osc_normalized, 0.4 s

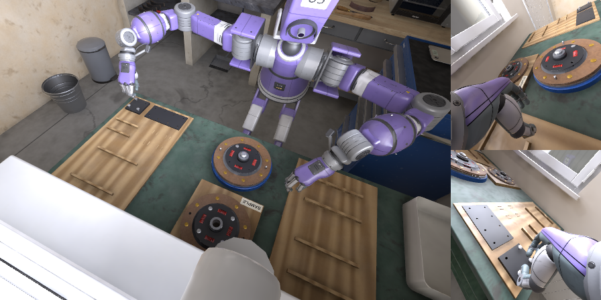R 377 -572 62, 0 1 -100, 93 36 1, 10, tips 17 29 106, 18 65 108, 6 44 74, -10 40 66. L 522 188 73, 0 0 -100, -69 72 0, 43, tips 14 -18 124, 23 -75 126, 6 -76 126, -10 -40 66. Base. Camera 960 51 730, -57 -17 -80, -39 92 7

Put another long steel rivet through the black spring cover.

[-0.005, -0.045, -0.170, 0.000, -0.011, 0.034, 0.80, 0.000, 0.000, 0.000, 0.000, 0.000, 0.000, 0.000, 0.000, 0.000, 0.000, 0.000, 0.000, 0.000, 0.000, 0.000, 0.000, 0.000, 0.000, 0.10, 0.000, 0.000, 0.000, 0.000, 0.000, 0.000, 0.000, 0.000, 0.000, 0.000, 0.000, 0.000, 0.000, 0.000, 0.000]
